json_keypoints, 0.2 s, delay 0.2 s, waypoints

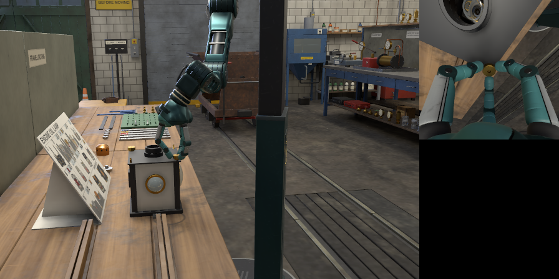R 117 524 188, 0 -1 -100, -93 -37 1, 25, tips 0 -21 152, 18 10 151, -18 10 151. Base. Camera -254 1669 517, 22 -95 -23, -97 -23 -1
{"arm": {"points": [117.7, 524.9, 307.7, 138.0, 532.1, 187.5, 96.3, 515.6, 187.9], "thumb": [0.0, -20.7, 151.6], "index": [18.0, 10.4, 151.4], "middle": [-17.9, 10.3, 151.5]}, "base": [0.0, 0.0, 0.000]}

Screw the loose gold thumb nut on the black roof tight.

{"arm": {"points": [117.7, 524.5, 307.3, 125.8, 545.0, 187.2, 110.2, 503.3, 187.3], "thumb": [0.0, -21.2, 151.6], "index": [17.9, 9.7, 151.7], "middle": [-18.2, 10.3, 151.4]}}
